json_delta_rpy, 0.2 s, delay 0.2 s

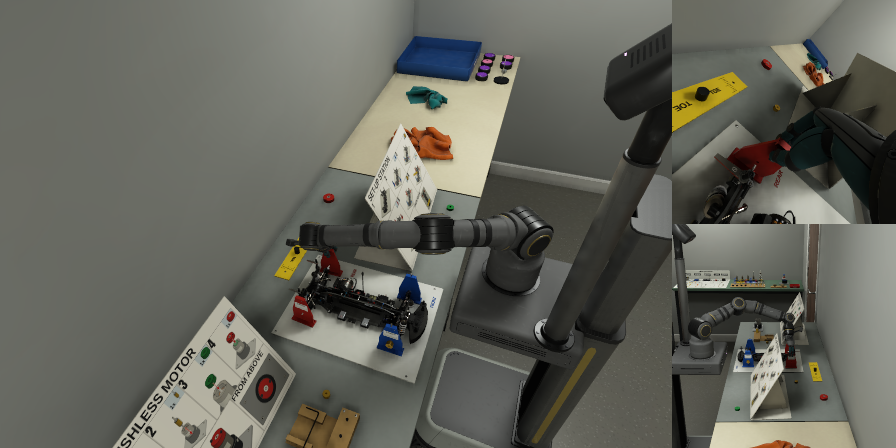R 567 76 94, 2 -5 -100, 0 -100 5, 0, tips 14 32 104, 19 43 105, 3 44 105. Base. Camera 125 880 1066, 33 -65 -68, -91 -40 -6

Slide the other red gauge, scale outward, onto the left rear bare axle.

{"arm": {"position": {"x": 0.1, "y": 2.6, "z": 0.2}, "rotation": {"roll": 0.9, "pitch": 0.0, "yaw": 0.1}, "middle": {"middle_x": 0.0, "middle_y": 0.9, "middle_z": 0.2}}}
